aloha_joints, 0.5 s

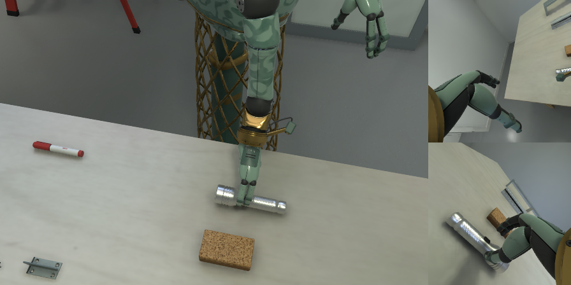R joints 113 7 -3 106 47 38 -12, 425 -302 961, 3 -12 -99, 71 -70 10, 49, tips 13 10 104, 18 71 105, 3 71 105. L joints 142 4 72 98 103 72 -90, 377 -38 1232, 0 0 -100, -100 0 0, 81, tips 13 10 103, 18 -89 104, 3 -89 105. Torso joints 831. Camera 723 -573 1675, -50 32 -80, 54 84 0
[2.472, 0.064, 1.256, 1.706, 1.792, 1.250, -1.575, 1.00, 0.013, 0.010, 0.103, 0.018, -0.089, 0.104, 0.003, -0.089, 0.105, 1.969, 0.120, -0.052, 1.843, 0.815, 0.667, -0.211, 0.60, 0.013, 0.010, 0.104, 0.018, 0.071, 0.105, 0.003, 0.071, 0.105, 0.831]

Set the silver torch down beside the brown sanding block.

[2.473, 0.064, 1.256, 1.707, 1.793, 1.250, -1.574, 1.00, 0.013, 0.010, 0.103, 0.018, -0.089, 0.104, 0.003, -0.089, 0.105, 1.819, 0.129, -0.033, 1.721, 0.790, 0.685, -0.182, 0.56, 0.013, 0.010, 0.104, 0.018, 0.070, 0.105, 0.004, 0.069, 0.105, 0.831]
